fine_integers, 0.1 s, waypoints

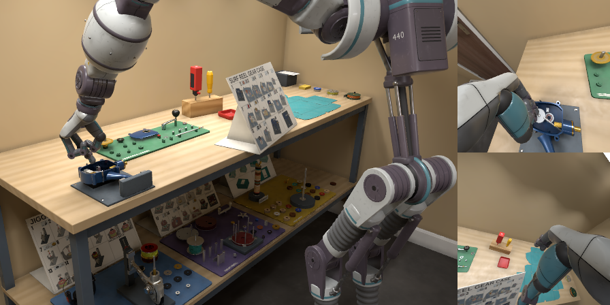R 597 67 567, 0 0 -100, 100 0 0, 119, tips 21 -14 152, 30 130 154, 6 130 155. L 298 828 89, -4 -30 -95, -51 -81 28, 0, tips 30 -55 100, 26 -61 154, 8 -55 93. Base. Camera -923 989 584, 83 -42 -37, -44 -90 3
59718,6734,56695,22226,22188,26,11900,2132,-1359,15191,2994,12958,15361,575,13025,15452,29751,82797,8927,27344,-7654,571,0,3003,-5493,9959,2603,-6054,15396,836,-5461,9282,0,0,0

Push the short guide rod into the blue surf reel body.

59718,6757,56669,22214,22209,13,11900,2124,-1353,15192,2996,12954,15362,572,13022,15453,29535,82255,6277,27333,-7659,569,0,3062,-5574,10018,2610,-6001,15372,882,-5466,9252,-40,30,6
